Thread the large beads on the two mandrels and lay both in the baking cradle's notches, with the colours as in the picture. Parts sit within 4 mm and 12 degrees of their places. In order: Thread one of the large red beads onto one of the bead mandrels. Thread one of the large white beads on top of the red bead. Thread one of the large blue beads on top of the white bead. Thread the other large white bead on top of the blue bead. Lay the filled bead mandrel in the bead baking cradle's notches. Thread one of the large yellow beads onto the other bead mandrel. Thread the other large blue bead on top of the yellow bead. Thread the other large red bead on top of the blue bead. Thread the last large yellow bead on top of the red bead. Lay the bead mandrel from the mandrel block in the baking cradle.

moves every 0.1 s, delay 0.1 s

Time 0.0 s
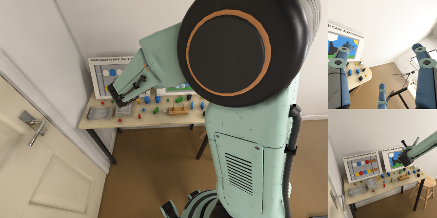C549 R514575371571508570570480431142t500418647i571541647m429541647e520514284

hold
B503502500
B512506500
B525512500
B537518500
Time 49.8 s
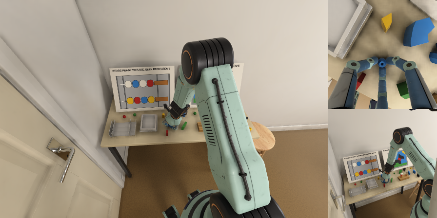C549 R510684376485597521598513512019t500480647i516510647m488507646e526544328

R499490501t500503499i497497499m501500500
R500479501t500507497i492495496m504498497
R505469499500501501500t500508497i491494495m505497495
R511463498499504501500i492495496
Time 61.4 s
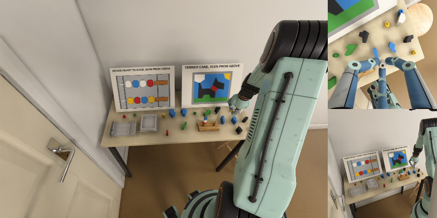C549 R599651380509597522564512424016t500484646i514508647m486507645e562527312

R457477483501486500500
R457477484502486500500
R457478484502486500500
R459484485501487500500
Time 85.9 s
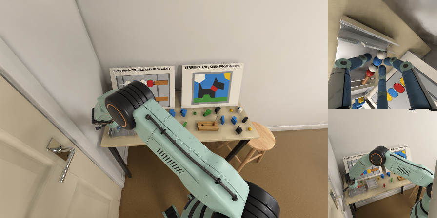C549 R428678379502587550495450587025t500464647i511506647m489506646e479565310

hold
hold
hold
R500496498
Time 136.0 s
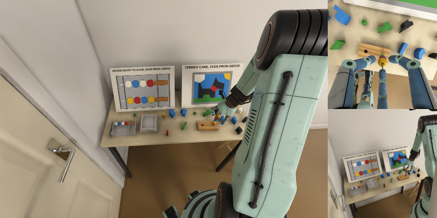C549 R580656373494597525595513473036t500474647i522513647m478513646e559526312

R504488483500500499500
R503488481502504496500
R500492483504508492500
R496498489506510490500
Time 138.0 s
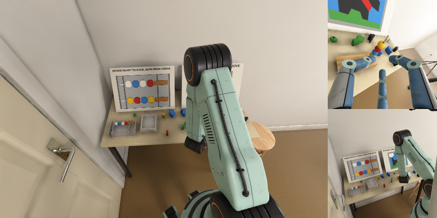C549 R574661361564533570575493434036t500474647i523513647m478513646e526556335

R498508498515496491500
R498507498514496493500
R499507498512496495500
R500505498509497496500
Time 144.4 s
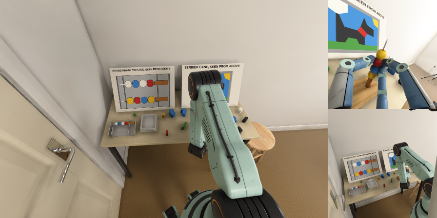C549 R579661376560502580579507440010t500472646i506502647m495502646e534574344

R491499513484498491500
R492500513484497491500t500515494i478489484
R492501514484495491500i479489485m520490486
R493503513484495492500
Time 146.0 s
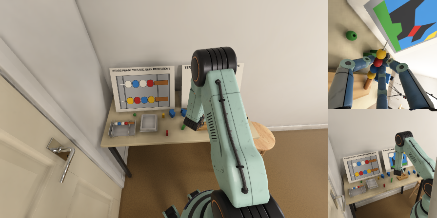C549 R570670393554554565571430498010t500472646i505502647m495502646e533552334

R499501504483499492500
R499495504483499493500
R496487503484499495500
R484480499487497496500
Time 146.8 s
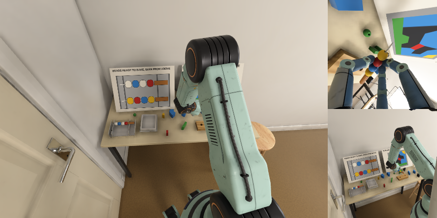C549 R554661392556567548557426536010t500472646i505502647m495502646e524540324

R448492490494488500500
R448494490493488500500
R447495490494487500500
R447497489494487500500
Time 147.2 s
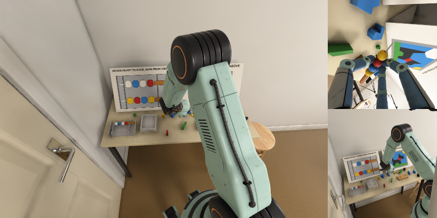C549 R531658387548571551548430553010t500472646i505502647m495502646e516536317

R447499489494487500500
R448500490494488500500
R447500489495488501500
R448500489495488501500
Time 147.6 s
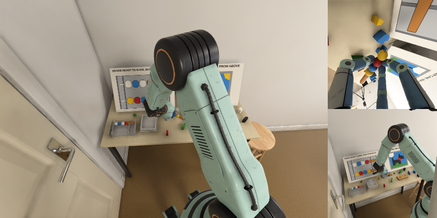C549 R507658383538576553537435566010t500472646i505502647m495502646e508536312

R448500489495487501500
R448500490496488501500
R447500489496488502500
R447502489496488502500
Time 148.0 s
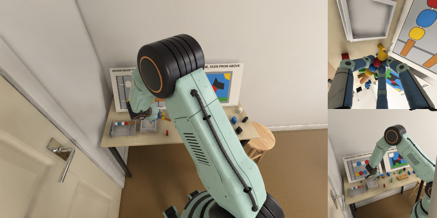C549 R484658378527579554524440576010t500472646i505502647m495502646e500537308

R448503489496488502500
R448506489496489501500
R449508489496489501500
R449511489496489502500
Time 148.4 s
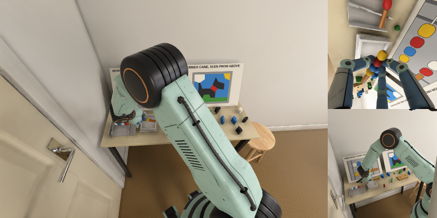C549 R460660373517583553511445583010t500472646i505502647m495502646e492542305

R449512490497489502500
R452512491497490502500
R457512491497491502500
R468509493498493502500
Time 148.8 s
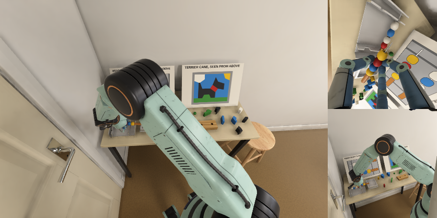C549 R439665368507586551499449586010t500472646i505502647m495502646e484549304

R478506495499495502500
R489503497
R497501499
hold
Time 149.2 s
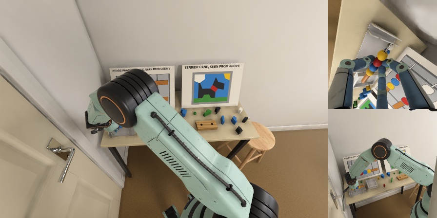C549 R430668366502587550495450587010t500472646i505502647m495502646e481552303

hold
hold
hold
hold
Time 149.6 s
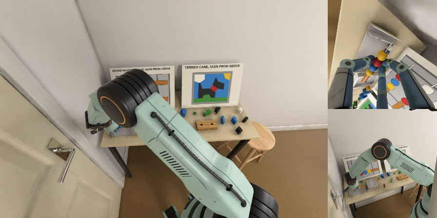C549 R430668366502587550495450587010t500472646i505502647m495502646e481552303

hold
hold
hold
hold
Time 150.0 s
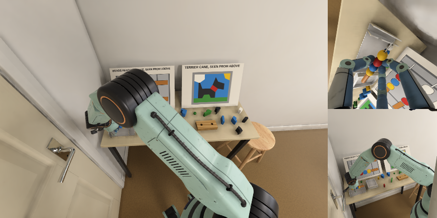C549 R430667366502587550495450587010t500472646i505502647m495502646e481552303

hold
hold
hold
hold
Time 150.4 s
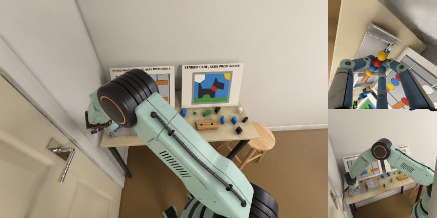C549 R430667366502587550495450587010t500472646i505502647m495502646e481552303

R499506500
R498513500
R498514500
R499512500
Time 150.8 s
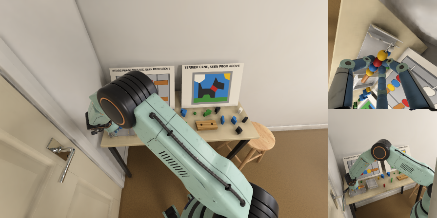C549 R430671366502587550495450587010t500472646i505502647m495502646e480555304

R500512500
R501514500500499499500
R502511500500499497500
R501506500501500494500
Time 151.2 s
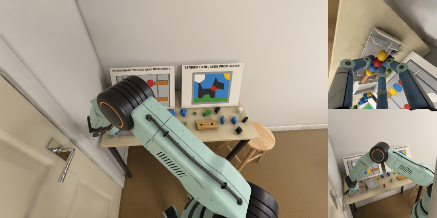C549 R430677366503587550494450587010t500472646i505502647m495502646e478559305

R499504500501500490500
R497503499501500487500
R496502499501500491500
R496501499
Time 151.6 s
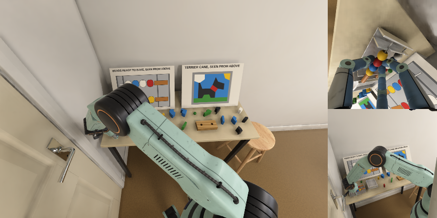C549 R430678366515585551486451586010t500472646i505502647m495502646e474565304

R497500500500500499500
R497500500500500501500
R499501500500500507500
R501502501499500512500
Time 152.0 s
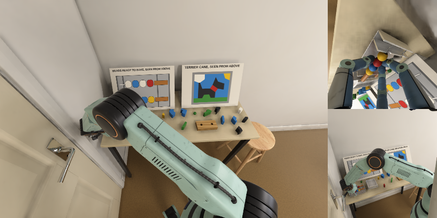C549 R428678366515585551487450586010t500472646i505502647m495502646e474564304

R502501501499500512500
R501501500499500508500
R501500500499500504500
R501500500
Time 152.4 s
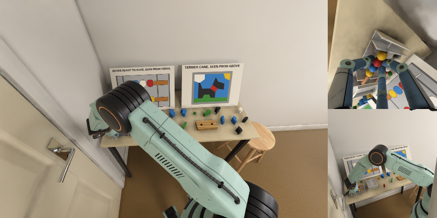C549 R428679366502586550494450586010t500472646i505502647m495502646e477560305

hold
hold
hold
hold
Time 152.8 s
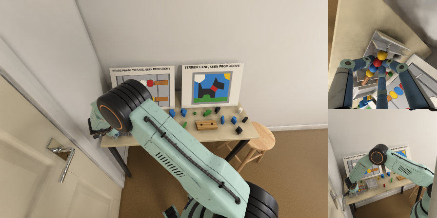C549 R429679366502587550494450587010t500472646i505502647m495502646e477560305

hold
hold
hold
hold
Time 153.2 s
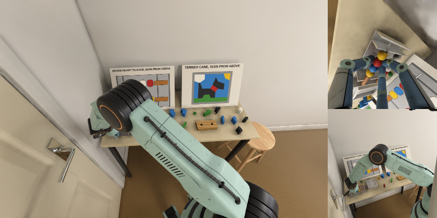C549 R429679366502587550494450587010t500472646i505502647m495502646e477560305

hold
hold
hold
hold
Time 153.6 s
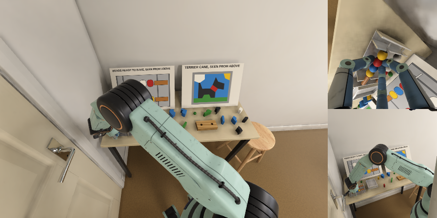C549 R429679366502587550494450587010t500472646i505502647m495502646e477560305

hold
hold
hold
hold
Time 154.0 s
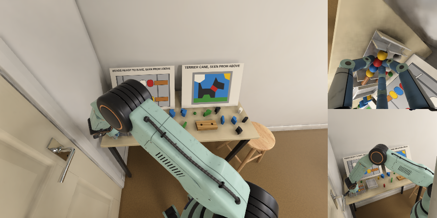C549 R429679366502587550494450587010t500472646i505502647m495502646e477560305

hold
hold
hold
hold
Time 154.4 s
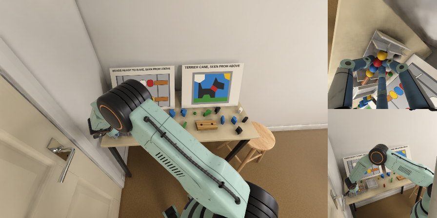C549 R429679366502587550494450587010t500472646i505502647m495502646e477560305

hold
hold
hold
hold
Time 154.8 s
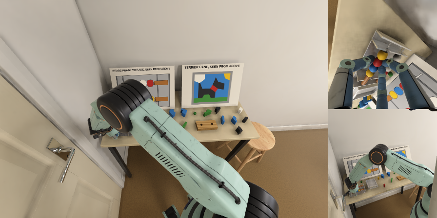C549 R429679366502587550494450587010t500472646i505502647m495502646e477560305

hold
hold
R499500500
hold
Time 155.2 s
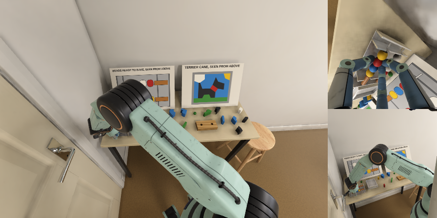C549 R429679366502587550494450587010t500472646i505502647m495502646e477560305

hold
hold
hold
hold
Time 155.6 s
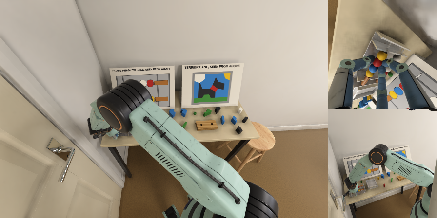C549 R428679366502587550494450587010t500472646i505502647m495502646e477560305

hold
Rt500494500i504503500m496503500
Rt500491500
Rt500491500
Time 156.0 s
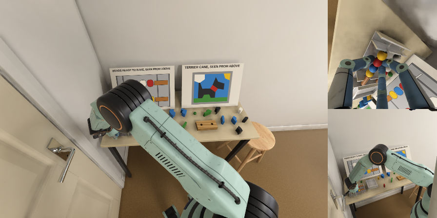C549 R428679366502587550494450587014t500470646i506503647m493503646e477560305

Rt500494500i504503500m496504501
Rt500499501
Rt500502501
hold
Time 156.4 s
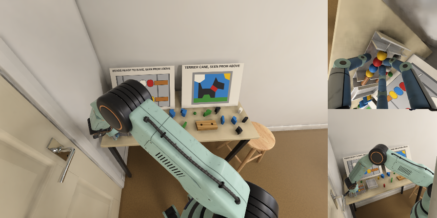C549 R428679366502587550494450587025t500463646i511506647m489507647e477560305

Rt500501500
hold
hold
R500496498
R500490495
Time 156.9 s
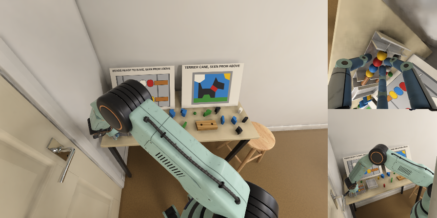C549 R428678366502587550494450587025t500464647i511506647m489507647e477560305

R500484494
R500482495
R500488497
hold
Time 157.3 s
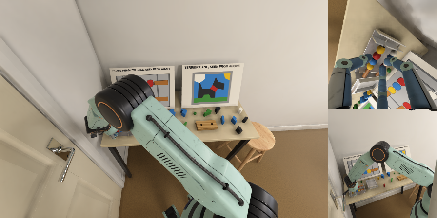C549 R428672364502587550494450587025t500464647i511506647m489507647e479555303

R499500500
hold
hold
hold
R500491497t500502500i518511500m482510500
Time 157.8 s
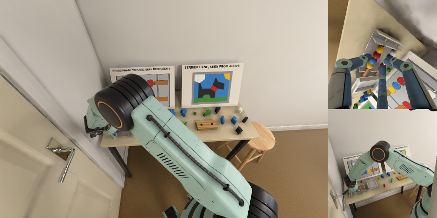C549 R428672364502587550494450587025t500464647i511506647m489507647e479555303

R502481493
R506474486i516509500
R511472480
R515472476
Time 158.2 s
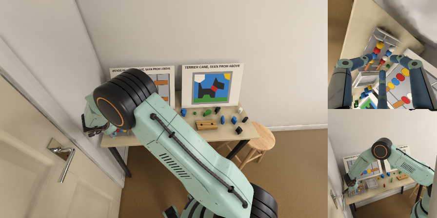C549 R430663359502587550494450586049t500466647i528516647m472516647e483545298

R517473474
R516476475
R514480479
R511485484
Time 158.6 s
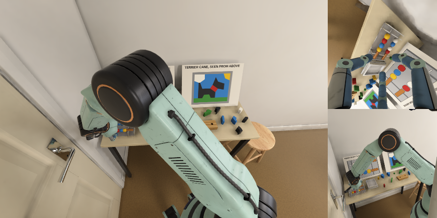C549 R437652349501586550494450586052t500466647i529517647m471517647e490533291

R508489489
R504495495
hold
R500500500
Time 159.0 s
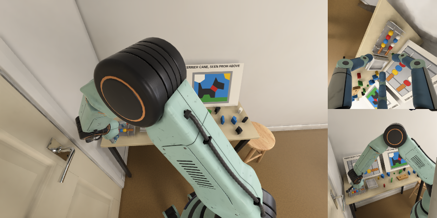C549 R440648345502587550494450587052t500466647i529517647m471517647e493530289

hold
hold
hold
hold
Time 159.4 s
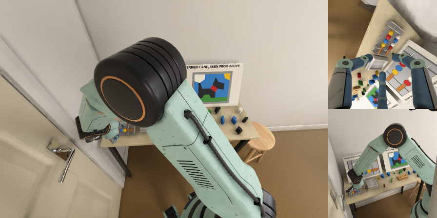C549 R440648345502587550494450587052t500466647i529517647m471517647e493530289

hold
hold
hold
hold
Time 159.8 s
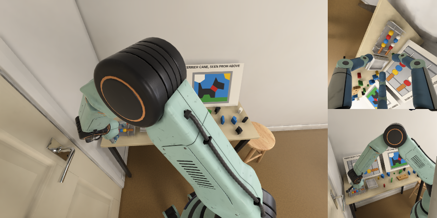C549 R440648345502587550494450587052t500466647i529517647m471517647e493530289

done
